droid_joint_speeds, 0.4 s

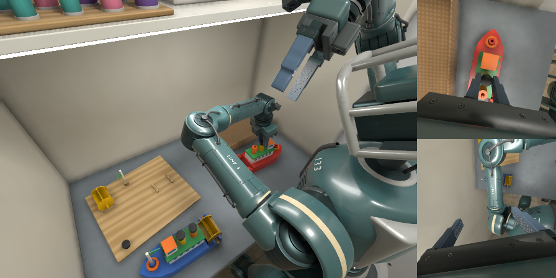R joints 144 0 -67 71 -39 86 -98, 194 160 544, -5 54 -84, 24 -81 -53, 110. L joints 103 7 -100 94 106 -67 -12, 393 -99 129, -2 -24 -97, -99 11 0, 24. Torso joints 380. Base. Camera 18 449 710, 60 -42 -68, -56 -83 2

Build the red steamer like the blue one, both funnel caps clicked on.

[0.00, -0.01, 0.00, -0.01, 0.00, 0.00, 0.00, 0.00, 0.01, 0.01, 0.01, 0.02, -0.01, -0.01, 0.01, 0.87, -0.001, 0.000, 0.000, 0.000]
